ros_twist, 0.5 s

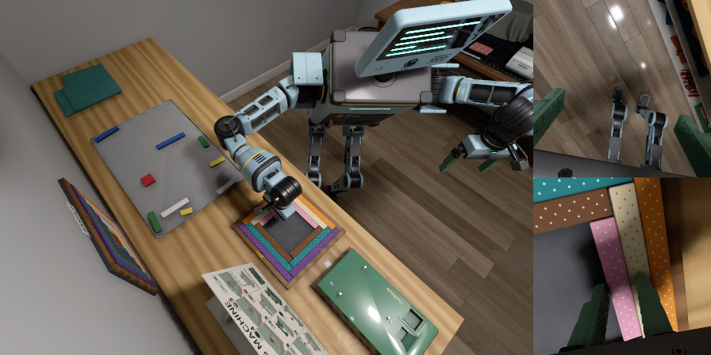R 494 -362 31, -14 -13 -98, -73 -66 19, 28. L 478 182 295, 0 0 -100, 0 -100 0, 110. Base. Camera 925 -419 948, -53 3 -85, 2 100 3

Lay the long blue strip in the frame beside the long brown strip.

right_twist: {linear: {x: -0.046, y: -0.064, z: 0.049}, angular: {x: 0.25, y: -0.26, z: -0.02}}
right_gripper: {position: 0.028}
left_twist: {linear: {x: 0.000, y: 0.000, z: 0.000}, angular: {x: 0.00, y: 0.00, z: 0.00}}
left_gripper: {position: 0.110}
cmd_vel: {linear: {x: 0.000, y: 0.000}, angular: {z: 0.000}}
